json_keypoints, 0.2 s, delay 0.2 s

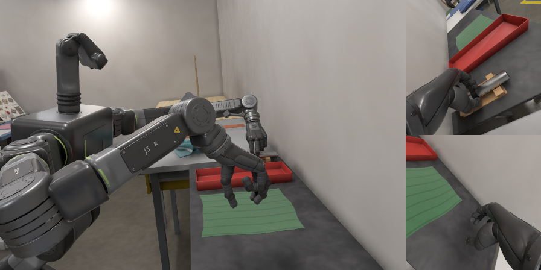R 548 -233 963, 0 0 -100, 90 44 0, 34, tips 15 22 124, 24 72 125, 7 72 125, -10 40 67, -21 40 60. L 573 406 852, 0 0 -100, -19 98 0, 19, tips 15 -30 124, 24 -63 125, 6 -64 125, -10 -40 63, -21 -40 57. Base. Camera 571 -887 1269, -15 96 -24, 99 13 -9
{"right": {"points": [548.4, -232.8, 1082.9, 523.8, -245.0, 963.0, 572.7, -221.1, 962.8], "thumb": [15.0, 22.2, 124.4], "index": [23.7, 71.6, 125.5], "middle": [6.5, 71.6, 125.2], "ring": [-10.1, 40.4, 66.5], "little": [-21.4, 39.5, 59.8]}, "left": {"points": [572.6, 406.3, 972.3, 569.4, 425.1, 852.2, 576.7, 386.7, 852.4], "thumb": [15.1, -29.5, 124.0], "index": [23.8, -63.4, 125.3], "middle": [6.1, -63.8, 125.3], "ring": [-9.9, -40.0, 62.6], "little": [-20.9, -39.6, 56.5]}, "base": [0.0, 0.0, 0.000]}

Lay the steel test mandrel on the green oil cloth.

{"right": {"points": [548.4, -231.9, 1083.2, 523.9, -244.1, 963.2, 572.5, -220.4, 963.1], "thumb": [15.2, 22.5, 124.4], "index": [23.7, 71.3, 125.5], "middle": [6.6, 71.3, 125.3], "ring": [-10.1, 40.4, 66.8], "little": [-20.9, 39.1, 59.3]}, "left": {"points": [572.6, 403.8, 1025.8, 570.1, 415.0, 905.8, 575.0, 391.3, 905.9], "thumb": [17.3, -56.2, 114.1], "index": [21.6, -48.5, 119.7], "middle": [5.5, -49.8, 118.7], "ring": [-9.9, -40.1, 58.5], "little": [-20.9, -40.1, 53.5]}, "base": [0.0, 0.1, 0.000]}
